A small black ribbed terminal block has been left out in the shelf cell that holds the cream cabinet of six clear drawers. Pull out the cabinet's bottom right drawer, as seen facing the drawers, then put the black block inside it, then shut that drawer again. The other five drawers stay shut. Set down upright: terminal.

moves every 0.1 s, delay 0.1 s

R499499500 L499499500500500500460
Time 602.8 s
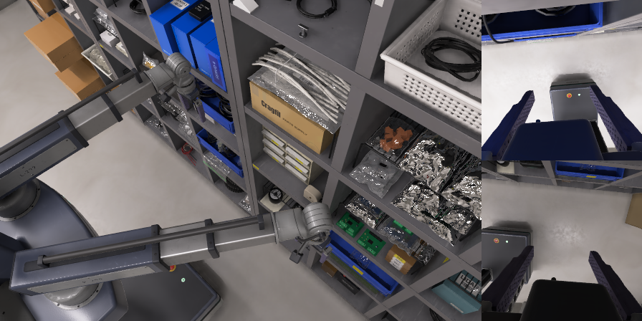C560 R524762319500600500572500430080e499699316 L432762448500600500572500430080e412699433

L505499496504503500460
L514498489509507500460
L523496482515511499460
L529493479520514499468
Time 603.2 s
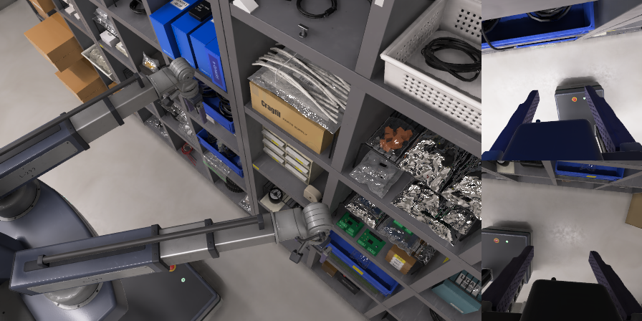C560 R524762319500600500572500430080e499699316 L440761443501599516563512423052e417699423

L531488478522515499500
L531484478523516499500
L531480478523516499500
L530477479522516499500
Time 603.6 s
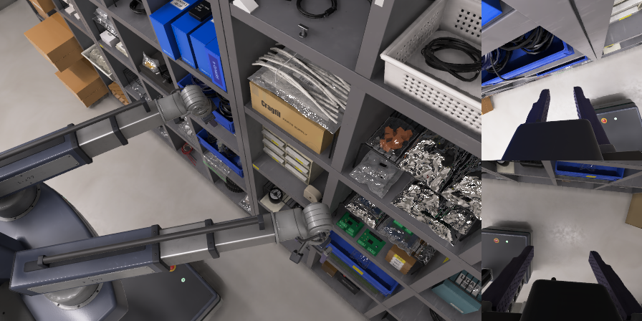C560 R524762319500600500572500430080e499699316 L454754434508588547544540419034e424699398

L529474480522516499500
L529470480523516499500
L529467479523517499500
L530465478523517499500
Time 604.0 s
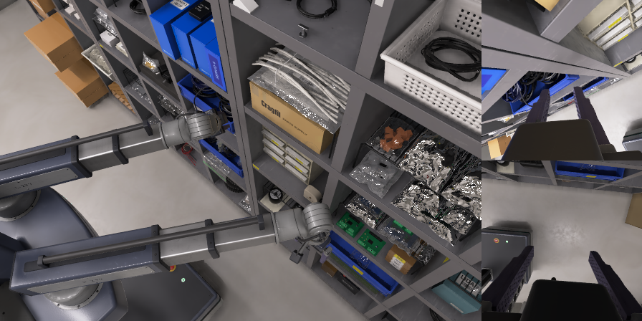C560 R524762319500600500572500430080e499699316 L466744426520571568527563427034e428699379

L529463479522516499500
L530461478523516498500
L530460477523516499500
L530459477523516499500
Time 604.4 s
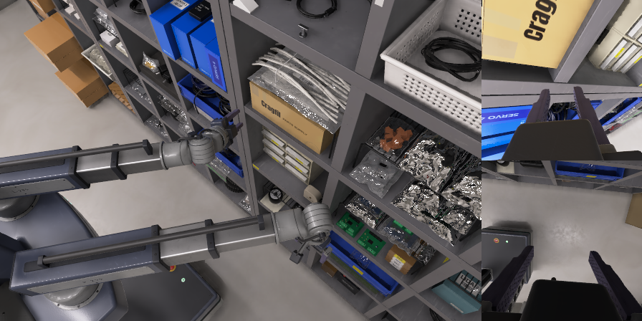C560 R524762319500600500572500430080e499699316 L479728416538546580511584447034e430699364

L531458475523517499500
L532458474523517498500
L533458473523516498500
L533460472522516499500
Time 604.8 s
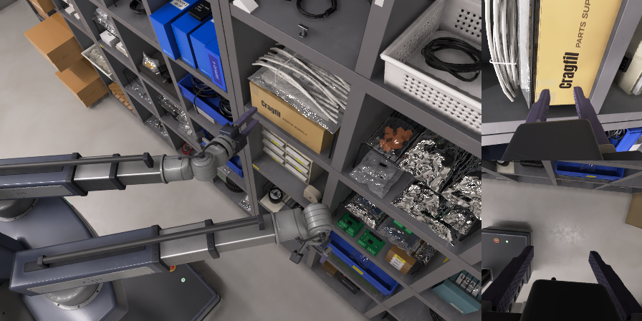C560 R524762319500600500572500430080e499699316 L494711405558518579502597476034e432699355

L530466475520514499500
L524472480516511499500
L515481487510507499500
L505491495504503499500
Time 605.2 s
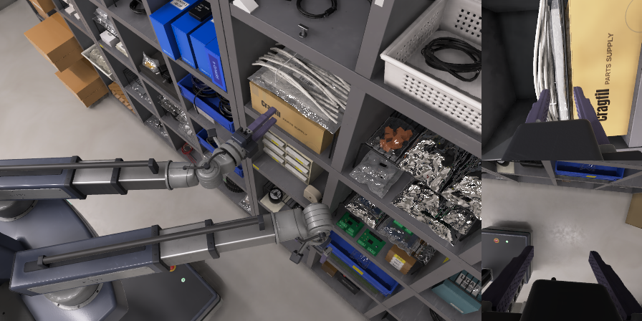C560 R524762319500600500572500430080e499699316 L505700396570501571499600499034e436699352

hold
hold
hold
hold
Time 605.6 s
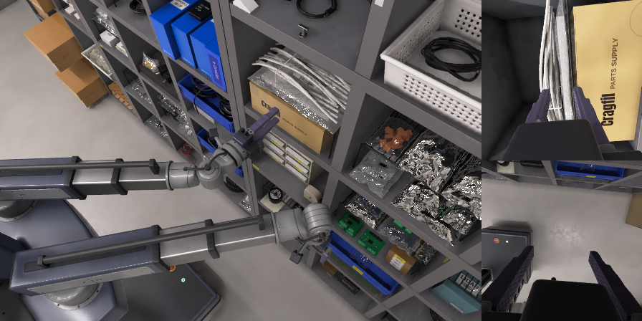C560 R524762319500600500572500430080e499699316 L505700396571500571500600500034e436699352

L499499501
R499501501 L499501501
R499504501 L499504501
R499507501e500509500 L499507501e500509501
R499510501e500512500 L499511501e500512501
R499514501e500515500 L499514501e500515501
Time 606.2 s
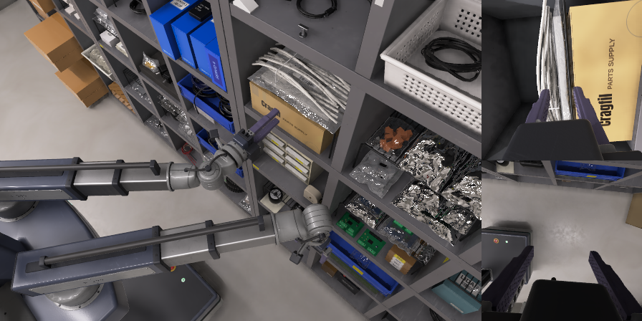C560 R524766319500600500572500430080e499703316 L505703396571500571500600500034e436703352

R499517501e500519500 L499517501e499519501
R499520500e500520500 L499520501e499520500
R499523500e500522500 L498523501e499522500
R499526501e500523500 L498526501e499523500
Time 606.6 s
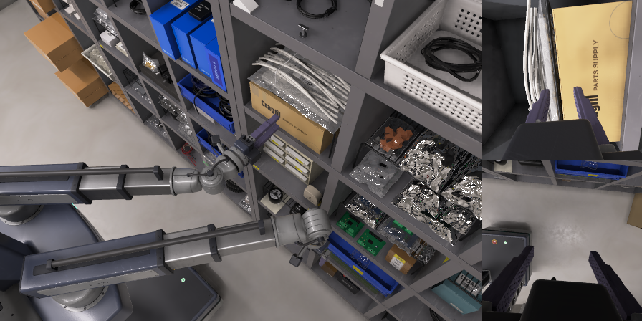C560 R524774319500600500572500430080e499711316 L505712396571500571500600500034e436711352

R499528501e500522500 L499527501e500522500
R499527501e500522500 L499525501e500522500
R499528500e500522500 L499524501e500522500
R499528500e500522500 L499525501e499522500
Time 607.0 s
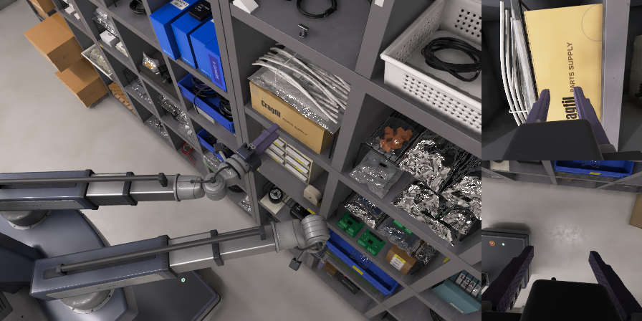C560 R524784319500600500572500430080e499721316 L505723396571501571499600499034e436721352

R499527501e500522500 L499524501e500522500
R499527501e500522500 L499522501e499522500
R499528501e500522500 L499524500e499522500
R499528501e500522500 L499525500e499522500
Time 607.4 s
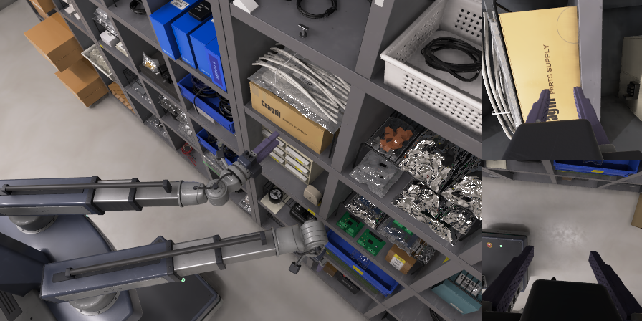C560 R524793319500600500572500430080e499731316 L505731396571501571499600499034e436731352

R499528501e500522500 L498524501e499522500
R499528500e500522500 L498524501e499522501
R499527500e500522500 L499522501e500522500
R499528501e500522500 L499523501e500522500
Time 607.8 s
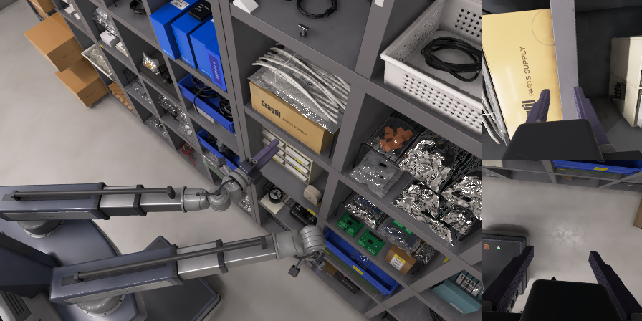C560 R524804319500600500572500430080e499741316 L505743396571502571499600499034e436741352

R500528501e500522500 L499524501e500522500
R500528501e500522500 L499524501e500522500
R499527500e500522500 L499523500e500522500
R499527500e499522500 L499523500e500522500
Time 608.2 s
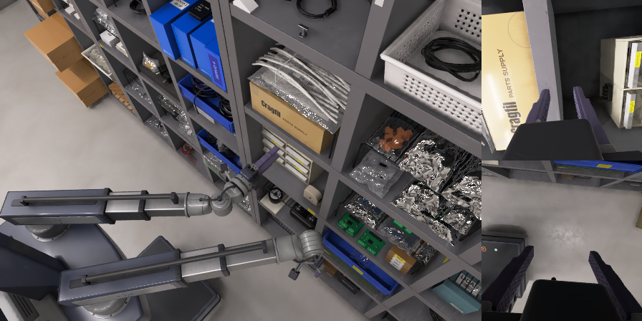C560 R524813319500600500572500430080e499751316 L505751396571502571499600499034e436751352

R499528500e500522500 L499524501e500522500
R499528501e500522500 L499524501e500522501
R499527501e500522500 L499524501e499522501
R499528501e500522500 L499524501e499522500
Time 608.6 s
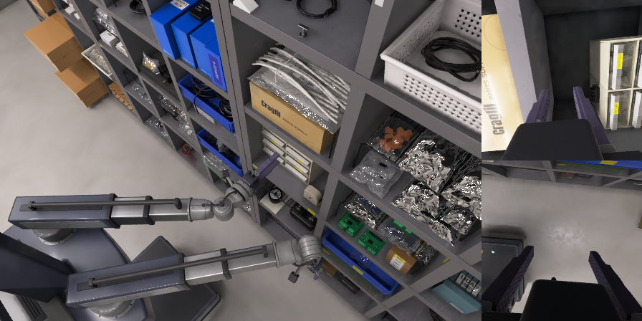C560 R524824319500600500572500430080e499761316 L505763396571502571499600499034e436761352

R499527501e500522500 L499523501e499522500
R499528501e500522500 L499524501e499522500
R499527500e500522500 L499524500e499522500
R500528500e500522500 L499524500e499522500
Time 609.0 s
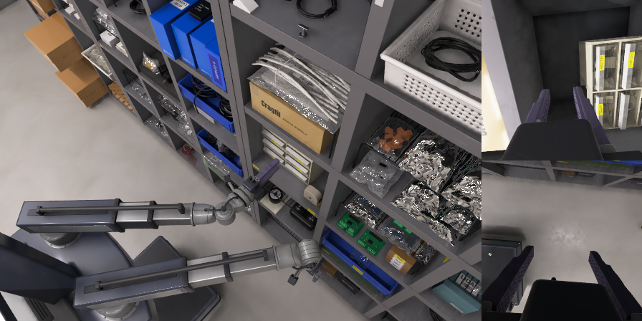C560 R524834319500600500572500430080e499771316 L505773396571502571499600499034e436771352

R500528500e500522500 L499524500e499522500
R499527501e500522500 L499523501e499522501
R499528501e499522500 L499524501e499522501
R499528501e500522500 L499524501e499522501
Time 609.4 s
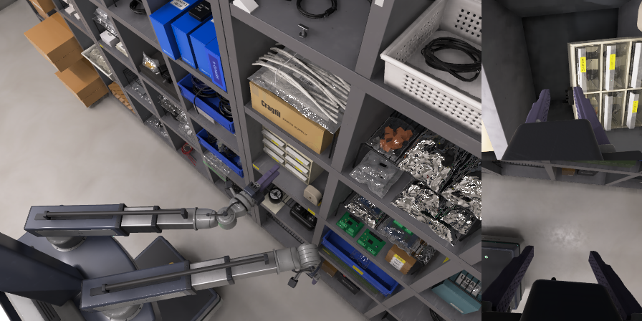C560 R524843319500600500572500430080e499781316 L505781396571502571499600499034e436781352

R499528500e500522500 L499524501e499522500
R499528500e500522500 L499523501e499522500
R500526500e500522500 L499522501e499522500
R500524501e500522500 L499520500e499522500
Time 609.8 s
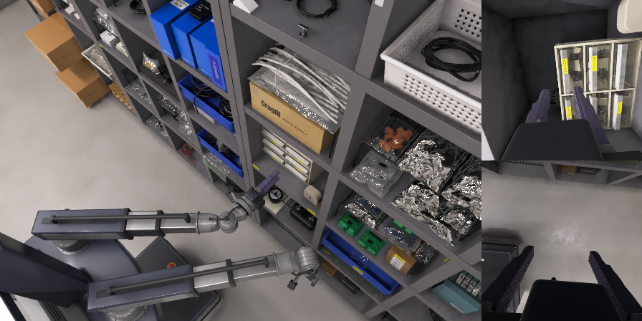C560 R524853319500600500572500430080e499791316 L505791396571501571499600499034e436791352

R499520501e500521500 L499517500e499521500
R499515501e499516500 L499513500e499516500
R499509500e500510500 L499508501e499510501
R499504500e500506500 L499505501e499506501
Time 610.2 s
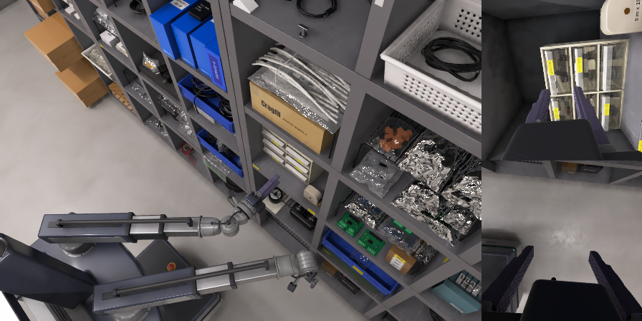C560 R524861319500600500572500430080e499799316 L505798396571500571500600500034e436799352

R499501500e500503500 Le499503501
hold
hold
R500500501 L499500500
R500505501e500506500 L499505500e499506500
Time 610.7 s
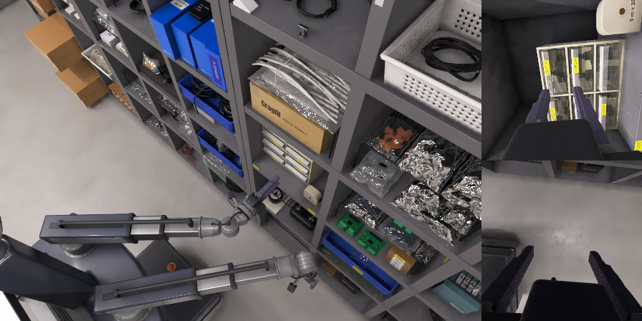C560 R524862319500600500572500430080e499799316 L505800396571500571500600500034e436799352

R499513501e500514500 L499513501e500514500
R499520500e499520500 L499521501e500520501
R499526500e500523500 L499526501e500523501
R500528500e500523500 L499528500e500523500
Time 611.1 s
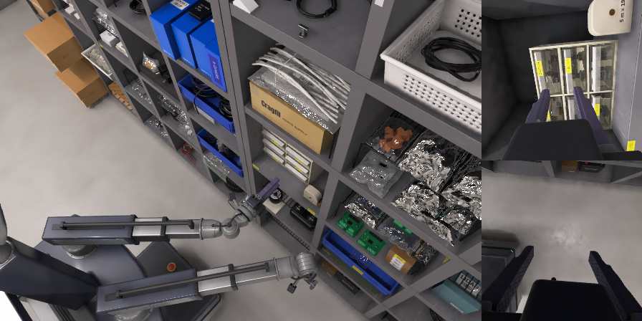C560 R524869319500600500572500430080e499807316 L505806396571500571500600500034e436807352

R500527501e500522500 L499525501e500522500
R499527501e500522500 L499524501e500522500
R499528501e499522500 L500524501e500522500
R499526500e500522500 L500523500e500522500
